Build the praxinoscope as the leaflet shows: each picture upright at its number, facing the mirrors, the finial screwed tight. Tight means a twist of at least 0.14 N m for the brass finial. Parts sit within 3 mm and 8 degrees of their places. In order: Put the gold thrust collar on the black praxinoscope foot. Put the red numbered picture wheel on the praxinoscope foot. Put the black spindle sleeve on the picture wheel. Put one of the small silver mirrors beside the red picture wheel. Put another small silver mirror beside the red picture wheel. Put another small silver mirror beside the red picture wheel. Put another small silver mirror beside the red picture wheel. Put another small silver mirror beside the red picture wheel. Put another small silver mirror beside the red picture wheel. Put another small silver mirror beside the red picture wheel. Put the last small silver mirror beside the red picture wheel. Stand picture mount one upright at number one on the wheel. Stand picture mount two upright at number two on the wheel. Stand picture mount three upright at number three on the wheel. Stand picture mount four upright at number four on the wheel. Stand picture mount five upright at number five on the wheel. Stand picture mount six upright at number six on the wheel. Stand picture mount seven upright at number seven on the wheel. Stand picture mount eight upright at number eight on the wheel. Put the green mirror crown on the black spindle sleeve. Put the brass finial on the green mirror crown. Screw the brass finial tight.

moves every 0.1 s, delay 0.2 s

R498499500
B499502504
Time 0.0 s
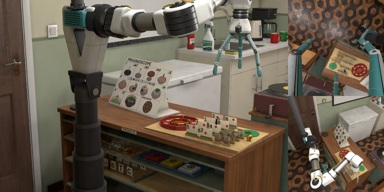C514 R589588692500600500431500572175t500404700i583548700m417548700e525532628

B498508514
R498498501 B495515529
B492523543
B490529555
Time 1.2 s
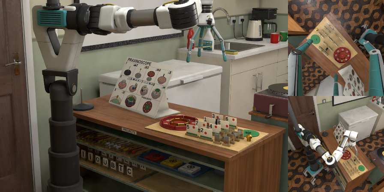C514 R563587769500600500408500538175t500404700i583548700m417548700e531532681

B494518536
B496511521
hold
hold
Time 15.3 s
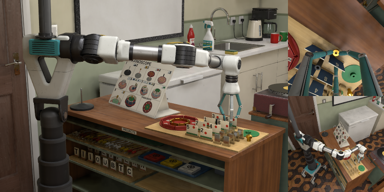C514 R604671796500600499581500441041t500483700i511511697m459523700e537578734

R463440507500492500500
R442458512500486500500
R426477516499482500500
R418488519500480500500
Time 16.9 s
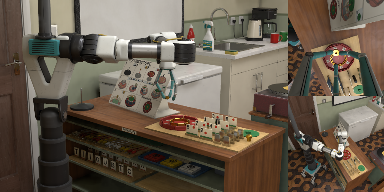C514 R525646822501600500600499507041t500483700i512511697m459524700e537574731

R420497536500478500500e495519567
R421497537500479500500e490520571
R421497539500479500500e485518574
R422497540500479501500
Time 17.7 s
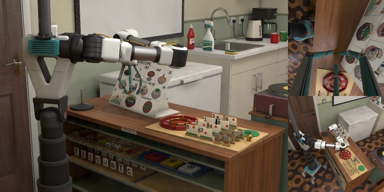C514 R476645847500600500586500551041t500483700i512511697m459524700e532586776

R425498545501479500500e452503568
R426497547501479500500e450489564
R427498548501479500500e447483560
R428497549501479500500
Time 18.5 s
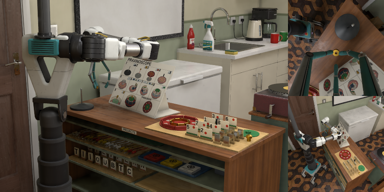C514 R431644878500600499553501585041t500483700i512511697m459524700e500585820

R466501525501490501500
R479503515502494500500
R489503507
R494502503501498500500
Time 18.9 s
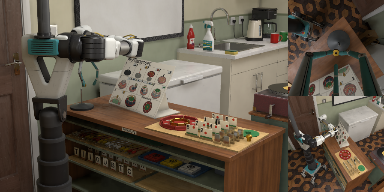C514 R414645891500600499537501593041t500483700i512511697m459524700e483584831

hold
hold
hold
hold
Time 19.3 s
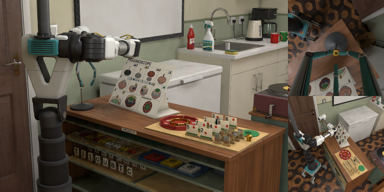C514 R412646893500600500535500594041t500483700i512511697m459524700e480584832

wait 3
R498500500498500499500
R496502500495500499500
R495503500493500499500
R495504500
R496504500
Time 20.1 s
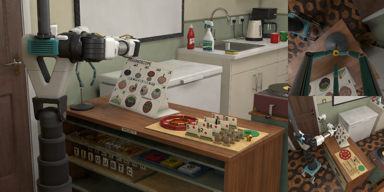C514 R412646893500600498534502594041t500483700i512511697m459524700e479584833

R498505499
R499506499
R499507499
R499506499
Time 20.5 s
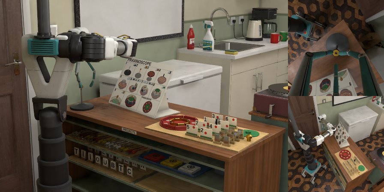C514 R411648893500600493535506594041t500483700i512511697m459524700e476585834

R499504499
hold
hold
hold
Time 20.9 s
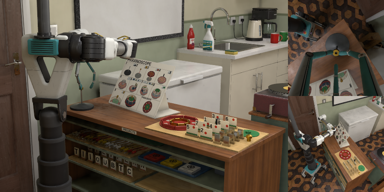C514 R411650893500600493535506594041t500483700i512511697m459524700e476586834

R499505499e501499500
R499512499
R499522499
R499530499
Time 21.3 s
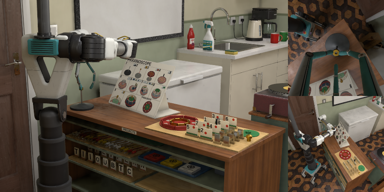C514 R411651893500600494534506594041t500483700i512511697m459524700e476586834

R499536499
R499538499
R498535499
R499529500
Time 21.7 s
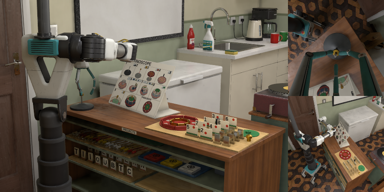C514 R411660893500600493535506594041t500483700i512511697m459524700e476590833

R499521499
R499513499
hold
hold
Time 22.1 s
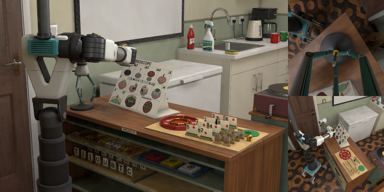C514 R411670893500600493535506594041t500483700i512511697m459524700e475595832

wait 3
Rt500506498i497493498
R499499500t500499500i500500501
R499498500i501500500m499501500
Rt500499500i502500500m498501500
R499496499t500498500i502500500m497502500
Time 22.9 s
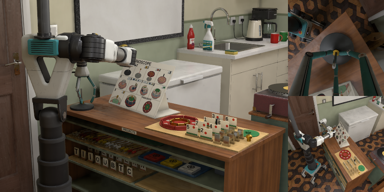C514 R411671893500600494535506594042t500482700i512512698m459524700e475596832

R499493499t500497500i502501500m497502500
R499486499501500500500t500488500i513505501m493504500
R499478499502500500500t500480499i518508501m489506500
R499464498503500500500t500478499i521509501m486508500e508482501
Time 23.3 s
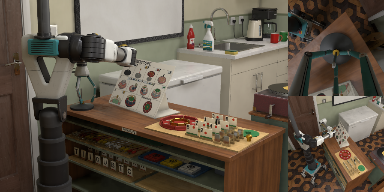C514 R411670893500600494534506594047t500479700i515513698m457525700e475596832

R500451497504500500500t500481500i518509501m485508500e511475501
R507439493504501500500t500484500i517508500m485508500
R517437486504502500500t500484500i516508500m486508500
R536453475503503500500t500484500i515508500m486508500
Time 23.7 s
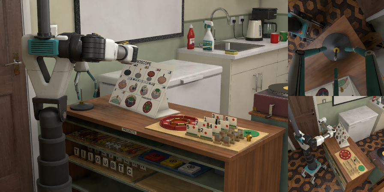C514 R411661893500600496534503594094t500453700i538523699m441534700e477591832

R554473464501504500500m492505500
R566491457500505500500i505503500m499501500e566499460
R571499453499505500500m503499500e568501452
R572502452499505500500m504498500
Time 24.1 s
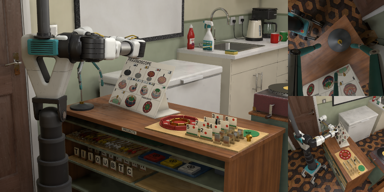C514 R420645887500600501537499593135t500433700i557533700m423544700e489585828

R572503451499506499500m503498500
R572504452499506499500m503498500
R572504452499506499500m503498500
R572505452499506500500m504498500
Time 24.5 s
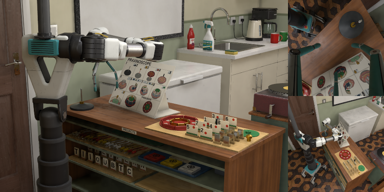C514 R443646873500600501542499591134t500432700i559534700m427542700e510585811

R572505452499506500500m504498500e545494424
R572505452499506500500m504498500e539491422
R572505452499505499500m503498500e533489421
R572506452499505499500m504498500e528488418
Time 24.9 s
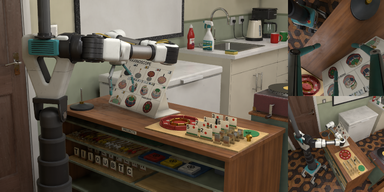C514 R466647857500600501548500588130t500432700i559534700m432539700e526585789

R571506453500505499500m504498500
R571506452500506500500m504498500
R572506452500506500500m504498500
R572507452500506500500m503498500
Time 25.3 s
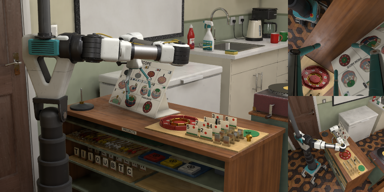C514 R489650842500600500553500585126t500432700i559534700m437537700e536581763

R572508452499506499500
R572508453499506499500
R572508453500506499500
R571509453500505499500
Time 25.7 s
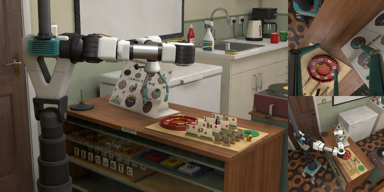C514 R511652827499600501559500581124t500432700i559534700m440535700e538577738

R567512455500505499500
R552521465500504499500
R535529476
R518528487
